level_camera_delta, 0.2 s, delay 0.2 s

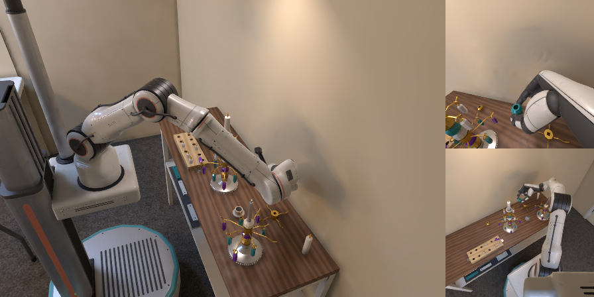R 195 756 858, -32 67 66, 89 -1 45, 15, tips 21 40 177, 22 88 178, 9 64 89, -14 60 80, -31 60 72. Base. Camera 945, 2 60 80, 100 -3 0

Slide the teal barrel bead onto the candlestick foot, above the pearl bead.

R488442410499504502485t501516496i502485495m500500500r500500500l501499500 B500500500
